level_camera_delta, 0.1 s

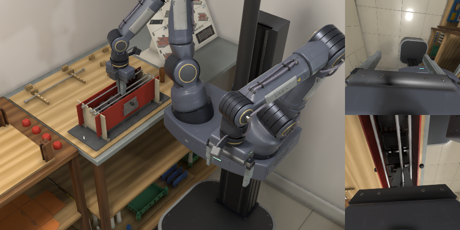R -180 1039 1374, 0 100 0, 77 0 -64, 5. L 168 902 833, 0 100 0, -77 0 64, 110. Base. Camera 1178, 1 64 76, 100 -2 0

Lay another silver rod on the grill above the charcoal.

R499500500500500500515 L500500500500500500500
